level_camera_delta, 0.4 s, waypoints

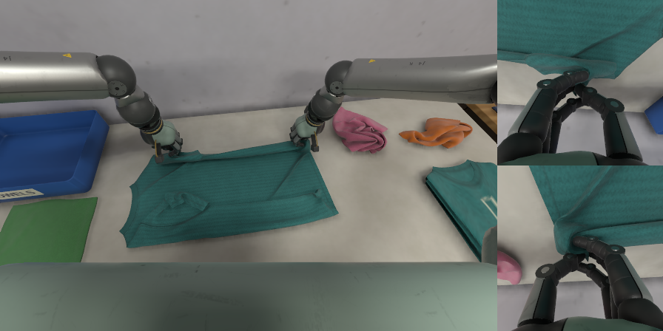R 194 590 485, -4 96 27, -99 0 -14, 0, tips 0 0 142, 23 -1 143, 0 16 149, -23 -4 142. L -259 544 408, -3 97 24, -99 0 -14, 0, tips 0 1 142, 23 3 143, 0 -13 148, -23 7 141. Base. Head 0 58. Camera 651, 0 85 53, 100 0 0

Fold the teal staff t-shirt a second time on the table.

R504503483506500501500t500515491i500497498m500478492r500500500 L506508462505501501500t500484490i500503499m500521492r500500500 B499500500 E500497
